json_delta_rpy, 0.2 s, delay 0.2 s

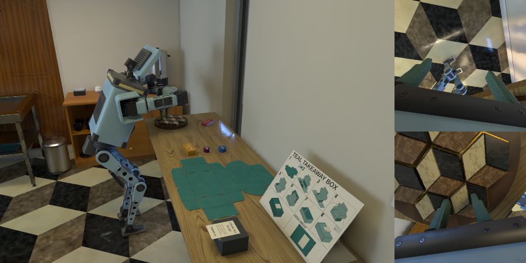R 357 42 47, -1 0 -100, -90 -43 1, 43. L 342 362 86, 0 0 -100, 74 -67 0, 110. Base. Camera -245 -2091 880, 35 85 -40, 92 -38 0

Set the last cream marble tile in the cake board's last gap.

{"right": {"position": {"x": 0.0, "y": -4.1, "z": 13.1}}}
